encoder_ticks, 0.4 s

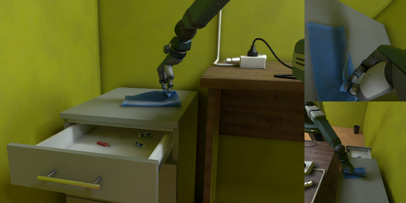R joints -48 68 56 26 -3, 533 552 173, -7 -12 -99, 63 77 -13, 0, tips 16 38 123, 17 55 124, 7 45 63. Torso joints 476. Camera -507 321 361, 94 26 -22, 27 -96 0
1498,2820,2690,2349,2016,0,16,38,123,17,55,124,7,45,63,476

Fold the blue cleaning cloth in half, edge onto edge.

1496,2800,2751,2310,2017,0,16,44,121,17,50,122,7,44,63,476
